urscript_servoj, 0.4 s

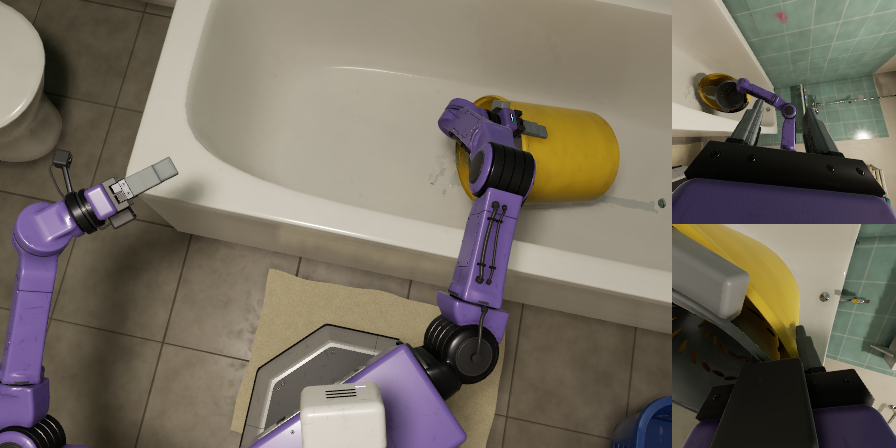R joints 112 46 -6 75 -67 -85 70, 331 -721 357, -51 -75 -43, -8 -45 89, 34. L joints 91 39 106 84 144 61 -13, 554 -5 759, -5 -100 -6, -35 -4 94, 55. Torso joints 378. Camera 168 -53 1715, 17 -13 -98, -55 -84 1
servoj([1.9570, 0.8059, -0.1033, 1.3038, -1.1637, -1.4773, 1.2159]) # right
rq_move(163) # right
servoj([1.5800, 0.6842, 1.8498, 1.4596, 2.5190, 1.0568, -0.2223]) # left
rq_move(107) # left
set_torso([0.378])

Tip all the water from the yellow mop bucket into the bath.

servoj([1.9534, 0.7901, -0.1119, 1.3100, -1.1600, -1.4972, 1.2452]) # right
rq_move(255) # right
servoj([1.5775, 0.6897, 1.8519, 1.4643, 2.5207, 1.0572, -0.2250]) # left
